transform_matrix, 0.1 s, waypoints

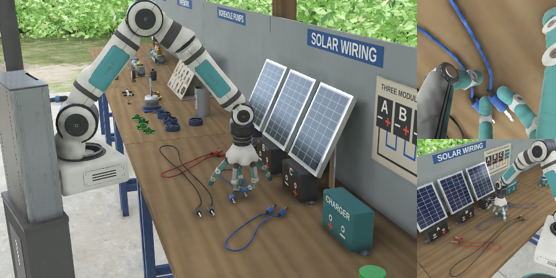R 522 -173 32, 3 6 -100, -40 -92 -7, 28, tips 0 -21 145, 98 -32 141, 14 17 146, -14 17 145, -98 -32 141. Base. Camera -403 -1512 719, 49 82 -31, 85 -52 -3
matrix: 0.918 -0.396 0.032 0.522 -0.397 -0.916 0.064 -0.173 0.004 -0.071 -0.997 0.032; gripper: 0.028; thumb: 0.000 -0.021 0.145; index: 0.098 -0.032 0.141; middle: 0.014 0.017 0.146; ring: -0.014 0.017 0.145; little: -0.098 -0.032 0.141
base: 0.000 0.000 0.000

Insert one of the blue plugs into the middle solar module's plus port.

matrix: 0.920 -0.390 0.029 0.522 -0.391 -0.918 0.068 -0.174 0.000 -0.074 -0.997 0.063; gripper: 0.025; thumb: 0.000 -0.020 0.145; index: 0.097 -0.032 0.141; middle: 0.013 0.018 0.145; ring: -0.013 0.018 0.145; little: -0.097 -0.032 0.141
